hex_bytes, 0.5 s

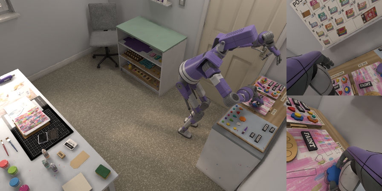R 1026 1397 1232, 0 100 0, 97 0 -24, 23, tips 16 20 107, 16 73 108, 6 44 63, -10 42 56. L 1085 1041 1419, 0 100 0, -84 0 54, 96, tips 15 12 123, 21 -106 124, 4 -106 125, -13 -107 122. Base. Camera 1440, 1 72 70, 100 -1 0

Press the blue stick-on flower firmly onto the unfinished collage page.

8007FE8AF800800800E9A8007F4801800800800800800800800800800800800800800800800000800800800800800800800800800800800800800800800
